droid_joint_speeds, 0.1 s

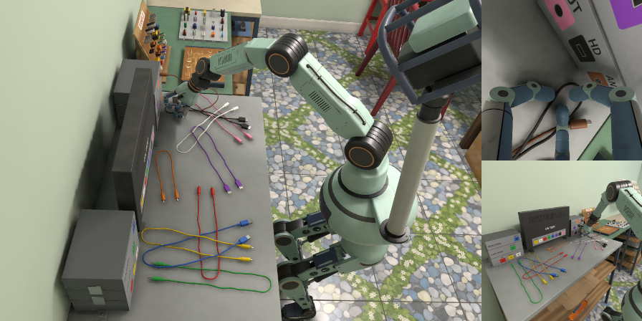R joints 35 43 78 46 28 -4, 593 -360 8, 52 -6 -85, 33 -91 27, 21, tips 0 -19 133, 17 10 133, -15 10 132. Torso joints 171. Base. Camera 481 932 1123, -9 -68 -73, -100 4 9

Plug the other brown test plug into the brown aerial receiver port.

[0.00, -0.01, 0.01, 0.01, 0.00, -0.01, 0.84, 0.000, 0.000, 0.000, 0.000, 0.000, 0.000, 0.000, 0.000, 0.000, 0.000, 0.000, 0.000, 0.00]
